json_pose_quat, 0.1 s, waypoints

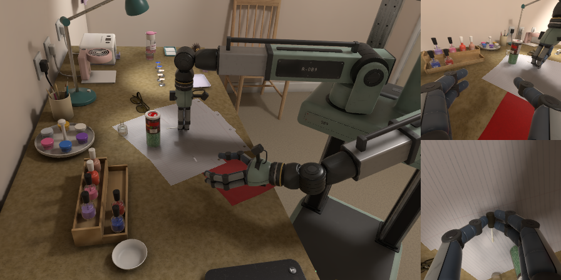R 338 -633 28, 0 0 -100, 72 70 0, 9, tips 0 -13 145, 12 14 147, -12 13 146. L 518 -379 96, 21 -95 -23, -98 -21 0, 80, tips 0 49 145, 12 -48 147, -12 -48 147. Camera 1099 -67 656, -70 -41 -58, -55 83 8
{"right": {"position": [0.338, -0.633, 0.028], "rotation": [0.001, 0.389, 0.921, 0.000], "gripper": 0.009, "thumb": [0.000, -0.013, 0.145], "index": [0.012, 0.014, 0.147], "middle": [-0.012, 0.013, 0.146]}, "left": {"position": [0.518, -0.379, 0.096], "rotation": [0.391, 0.610, -0.491, 0.484], "gripper": 0.080, "thumb": [0.000, 0.049, 0.145], "index": [0.012, -0.048, 0.147], "middle": [-0.012, -0.048, 0.147]}}

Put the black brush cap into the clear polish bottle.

{"right": {"position": [0.360, -0.666, 0.078], "rotation": [0.128, 0.571, 0.804, 0.109], "gripper": 0.000, "thumb": [0.000, 0.005, 0.137], "index": [0.012, -0.001, 0.141], "middle": [-0.012, -0.001, 0.141]}, "left": {"rotation": [0.388, 0.612, -0.487, 0.487], "thumb": [0.000, 0.050, 0.146], "index": [0.012, -0.049, 0.147]}}
